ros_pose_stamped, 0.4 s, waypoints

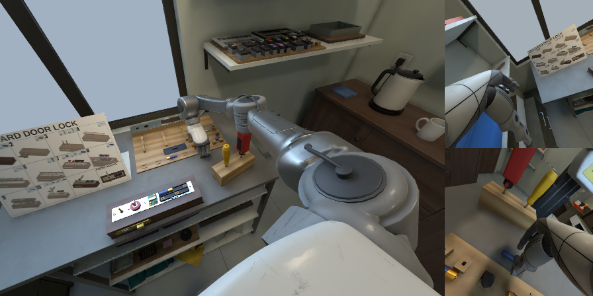R 620 -344 40, 0 0 -100, -98 21 0, 6, tips 17 35 122, 19 67 124, 7 47 80, -11 43 71. L 405 514 466, 0 0 -100, -100 0 0, 104, tips 9 10 133, 25 -112 135, 7 -113 135, -11 -113 131. Base. Head -39 46. Camera 118 -49 662, 54 -44 -72, -63 -78 0
right_pose: {position: {x: 0.6199, y: -0.3436, z: 0.0399}, orientation: {x: 0.628, y: -0.778, z: 0.000, w: 0.001}}
right_gripper: {position: 0.0059}
right_thumb: {thumb_x: 0.0171, thumb_y: 0.0349, thumb_z: 0.1222}
right_index: {index_x: 0.0186, index_y: 0.0667, index_z: 0.1240}
right_middle: {middle_x: 0.0071, middle_y: 0.0473, middle_z: 0.0803}
right_ring: {ring_x: -0.0108, ring_y: 0.0434, ring_z: 0.0711}
left_pose: {position: {x: 0.4051, y: 0.5139, z: 0.4659}, orientation: {x: 0.707, y: -0.707, z: 0.000, w: 0.001}}
left_gripper: {position: 0.1037}
left_thumb: {thumb_x: 0.0088, thumb_y: 0.0099, thumb_z: 0.1331}
left_index: {index_x: 0.0249, index_y: -0.1125, index_z: 0.1348}
left_middle: {middle_x: 0.0065, middle_y: -0.1126, middle_z: 0.1353}
left_ring: {ring_x: -0.0114, ring_y: -0.1133, ring_z: 0.1313}
base: {forward: 0.0000, left: 0.0000, turn_left: 0.000}
head: {pan: -0.678, tilt: 0.800}

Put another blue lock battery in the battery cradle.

right_pose: {position: {x: 0.6202, y: -0.3440, z: 0.0077}, orientation: {x: 0.629, y: -0.778, z: 0.001, w: 0.001}}
right_gripper: {position: 0.0057}
right_thumb: {thumb_x: 0.0167, thumb_y: 0.0351, thumb_z: 0.1217}
right_index: {index_x: 0.0177, index_y: 0.0667, index_z: 0.1240}
right_ring: {ring_x: -0.0108, ring_y: 0.0432, ring_z: 0.0714}
left_pose: {position: {x: 0.4050, y: 0.5138, z: 0.4660}, orientation: {x: 0.707, y: -0.707, z: 0.000, w: 0.001}}
base: {forward: 0.0000, left: -0.0001, turn_left: 0.000}
